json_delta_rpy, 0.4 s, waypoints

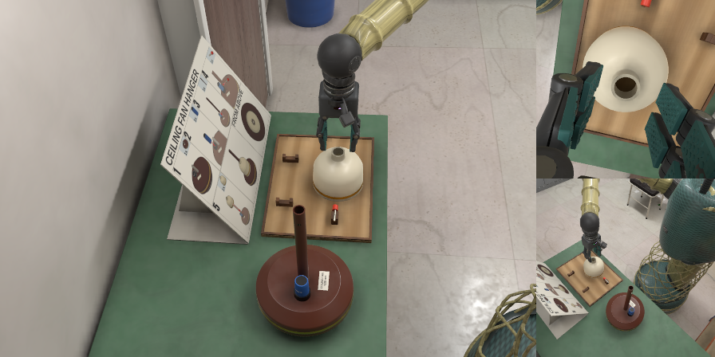R 674 99 162, 0 0 -100, 89 46 0, 52. Camera 176 955 1181, 42 -50 -76, -82 -57 -8

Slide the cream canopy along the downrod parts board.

{"arm": {"position": {"x": -0.3, "y": -0.1, "z": -39.0}}}
